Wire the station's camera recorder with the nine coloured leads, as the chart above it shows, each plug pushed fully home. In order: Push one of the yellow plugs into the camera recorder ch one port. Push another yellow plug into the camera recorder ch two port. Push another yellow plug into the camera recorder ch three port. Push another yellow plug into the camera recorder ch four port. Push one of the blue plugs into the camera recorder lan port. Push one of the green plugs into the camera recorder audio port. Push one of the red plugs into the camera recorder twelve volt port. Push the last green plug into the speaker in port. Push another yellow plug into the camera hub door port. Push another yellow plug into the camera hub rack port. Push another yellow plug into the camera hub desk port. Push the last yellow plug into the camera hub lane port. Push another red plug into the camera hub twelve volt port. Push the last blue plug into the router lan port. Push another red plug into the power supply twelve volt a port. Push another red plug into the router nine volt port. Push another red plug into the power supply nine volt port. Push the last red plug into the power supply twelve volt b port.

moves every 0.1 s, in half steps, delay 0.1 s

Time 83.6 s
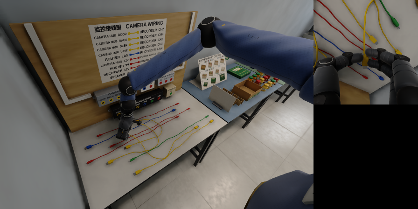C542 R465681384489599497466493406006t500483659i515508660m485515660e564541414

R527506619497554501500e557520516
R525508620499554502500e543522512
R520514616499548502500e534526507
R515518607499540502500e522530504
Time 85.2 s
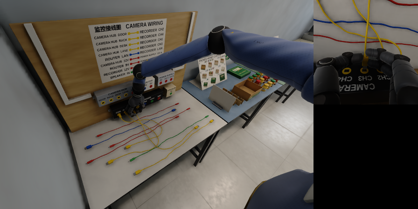C542 R472688432486599502418490443006t500483659i515508660m485515660e577549418

R496500505
R496500505
R495498506
R495496506
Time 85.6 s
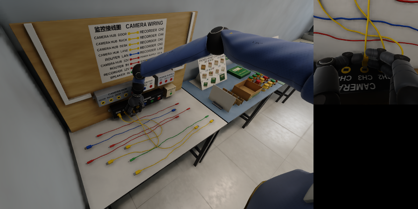C542 R471689434487599501419490442006t500483659i515508660m485515660e576549417

R492496507
R492498507
R492496507i500487493m500487493
R491496509500500500500t500517490i500486492m500485493
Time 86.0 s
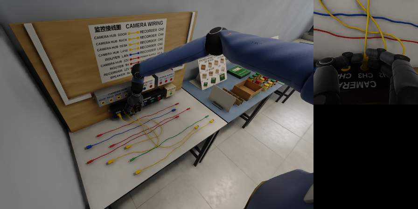C542 R470689436487599501419490442006t500483659i515508660m485515660e575550417

R491496509t500519488i500484490m500484491
R490496511t500520487i500483490m500483491
R489496513
R489496513
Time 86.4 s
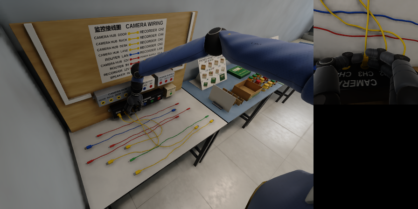C542 R469689437487599501419490442006t500483659i515508660m485515660e573550417

R490498511
R489496513
R488496516
R487496518
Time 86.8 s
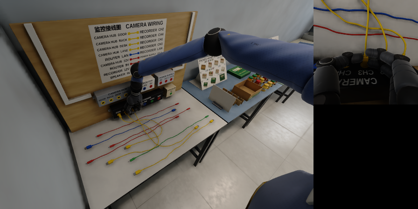C542 R468689438487599501419490442006t500483659i515508660m485515660e573551416

R501498498
R501498498
R500498500
hold
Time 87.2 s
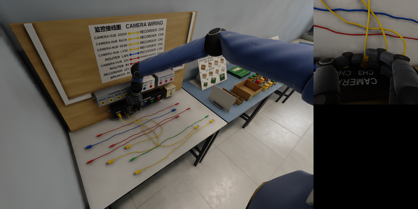C542 R468689438486599501419489442006t500483659i515508660m485515660e573551416

hold
hold
R500496500
hold
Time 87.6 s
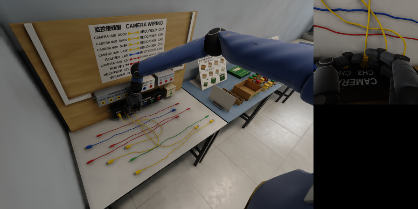C542 R469689437486599501419489442006t500483659i515508660m485515660e573551417

hold
R501496498t500518489i500486491m500485492
R502496496t500509495i500497496m500494496
Rt500497499i500510499m500504499
Rt500493501i500514500m500507500
Rt500492501i500514501m500507500
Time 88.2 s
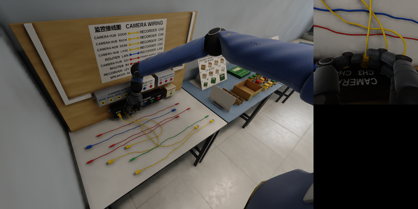C542 R469689438487599501419490442011t500482658i515513659m485518660e574550417

Rt500495500i500508501
Rt500499499i500503500m500502500
R501492498
R504478497i500499500
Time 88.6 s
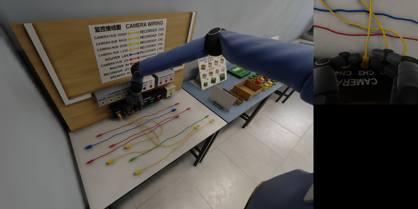C542 R469689437487599501419490442025t500476658i515523660m485523660e574550417

R511462496m500499500
R537450493500506500500
R567448490500514500500
R600460490501526498500e596478521
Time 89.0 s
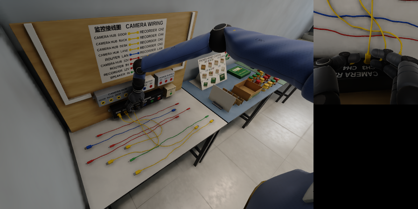C542 R474681437487599502417490445024t500476658i515522660m485522660e579547419

R622476490501534498500e606484520
R631488490502538496500
R632494488500538496500
R630496489499538497500
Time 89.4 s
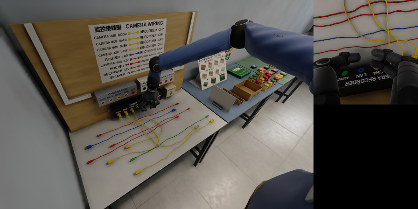C542 R499677435488599507406491466024t500476658i515522660m485522660e602542423

R631496490499540497500e609502499
R633496490500540496500e606494495
R630496491500538496500e602494491
R630498491500538496500
